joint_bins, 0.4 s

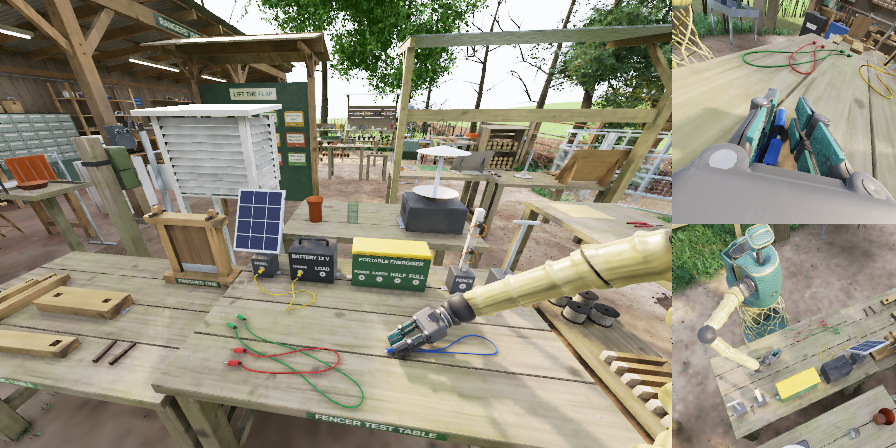R joints 130 55 7 114 17 -54 41, 555 -273 31, -11 92 -37, 99 12 0, 25. Torso joints 596. Head -10 26. Camera 141 -16 655, 89 -15 -44, -17 -99 0

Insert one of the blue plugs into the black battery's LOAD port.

129 128 128 128 128 128 129 0 128 128 128
